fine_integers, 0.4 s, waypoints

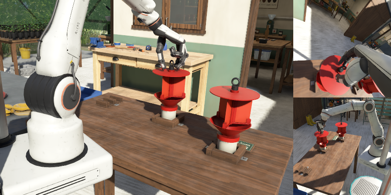R 692 207 1143, 4 -3 -100, 93 -37 5, 44, tips 21 34 176, 33 99 178, 9 99 178, -14 58 92, -31 56 84. Base. Camera -193 -709 1392, 60 74 -31, 78 -62 4
69153,20699,114344,25623,17366,287,4378,2106,3391,17641,3346,9904,17831,925,9894,17810,-1408,5774,9180,-3054,5594,8396,0,0,0

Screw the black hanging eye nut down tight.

69039,20464,114363,20968,22876,577,4421,2121,3396,17643,3348,9893,17833,926,9892,17806,-1408,5674,9380,-3057,5611,8363,6,4,1
